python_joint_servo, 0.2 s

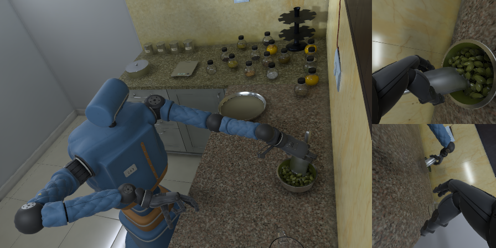R joints 136 44 -125 126 -138 35 -135, 556 -110 1011, 58 -5 -81, 42 87 24, 96, tips 17 -10 123, 29 104 124, 6 104 125, -13 40 66. L joints 82 20 -36 50 8 -76 -1, 778 395 962, 3 56 -83, -100 1 -3, 59, tips 16 -6 124, 27 -83 125, 6 -79 124, -14 -43 56. Torso joints 269. Camera 1104 -411 1900, -61 49 -62, 74 63 -23
right.servo_j([2.381, 0.763, -2.181, 2.199, -2.414, 0.604, -2.364])
right.gripper.move(0.096)
right.move_thumb(0.017, -0.010, 0.123)
right.move_index(0.029, 0.104, 0.124)
right.move_middle(0.006, 0.104, 0.125)
right.move_ring(-0.013, 0.040, 0.066)
left.servo_j([1.428, 0.354, -0.637, 0.878, 0.144, -1.322, -0.025])
left.gripper.move(0.059)
left.move_thumb(0.016, -0.006, 0.124)
left.move_index(0.027, -0.083, 0.125)
left.move_middle(0.006, -0.079, 0.124)
left.move_ring(-0.014, -0.043, 0.056)
torso.move(0.269)

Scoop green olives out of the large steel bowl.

right.servo_j([2.383, 0.763, -2.181, 2.198, -2.411, 0.603, -2.365])
right.move_thumb(0.017, -0.011, 0.123)
right.move_index(0.028, 0.104, 0.124)
right.move_ring(-0.014, 0.040, 0.067)
left.servo_j([1.447, 0.361, -0.563, 0.806, 0.218, -1.316, -0.011])
left.gripper.move(0.044)
left.move_thumb(0.022, -0.039, 0.121)
left.move_index(0.025, -0.062, 0.122)
left.move_middle(0.006, -0.062, 0.119)
left.move_ring(-0.013, -0.043, 0.057)
